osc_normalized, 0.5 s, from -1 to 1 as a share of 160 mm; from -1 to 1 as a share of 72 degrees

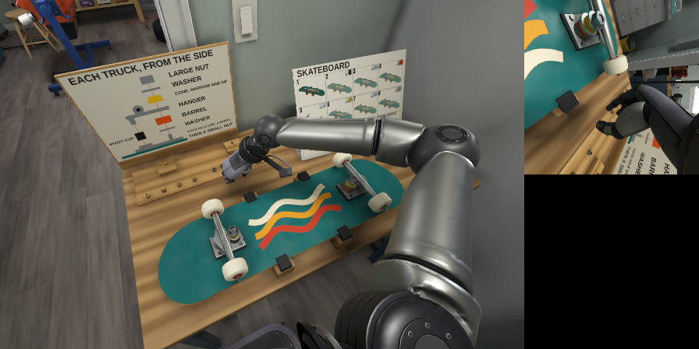R 503 -140 123, 37 -16 -91, -1 98 -17, 13, tips 12 21 104, 13 57 105, 5 37 62, -8 34 55. Base. Head -25 52. Camera 118 -34 637, 56 -26 -79, -42 -91 0

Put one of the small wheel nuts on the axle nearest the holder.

[0.585, 0.116, -0.266, 0.186, -0.214, 0.313, 0.68, 0.000, 0.000, 0.000, 0.000, 0.000, 0.000, 0.000, 0.000, 0.000, 0.000, 0.000, 0.000, 0.000, 0.000, 0.000, 0.000, 0.000]
